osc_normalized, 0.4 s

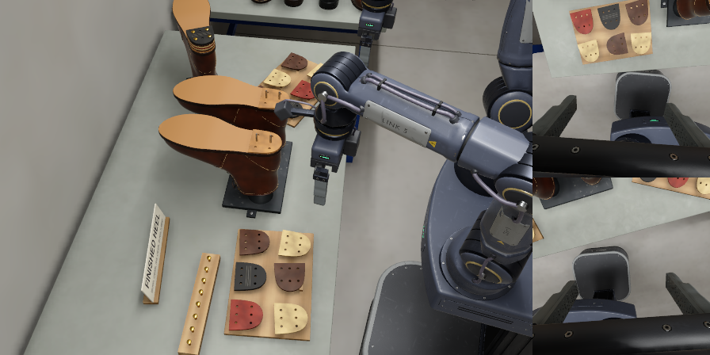R 400 -198 364, 0 0 -100, 0 -100 0, 110. L 391 213 391, 0 0 -100, 0 -100 0, 110. Base. Camera 281 877 1189, 21 -60 -77, -95 -32 -1

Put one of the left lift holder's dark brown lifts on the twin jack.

[-0.001, -0.002, 0.000, 0.000, 0.000, 0.000, -1.00, -0.001, -0.002, 0.001, 0.000, 0.000, 0.000, -1.00, 0.486, -0.444, 0.048]
